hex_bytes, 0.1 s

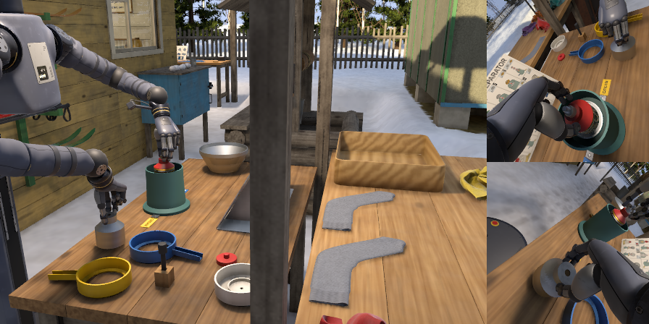R -400 519 1161, 0 100 0, 3 0 100, 39, tips 15 19 124, 24 73 125, 6 73 125, -10 41 58, -21 41 53. L -283 420 1448, -4 100 -3, -48 1 87, 46, tips 15 -16 125, 24 -77 125, 6 -77 125, -10 -40 66, -21 -39 60. Base. Camera 614, 0 29 96, 100 1 0

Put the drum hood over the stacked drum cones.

7CF88D7417FC81281DBF580080080080080080080080080080180A7F37FC80B7EC80480475C80080180E898800800800800800800800800800800800800800800800800800800
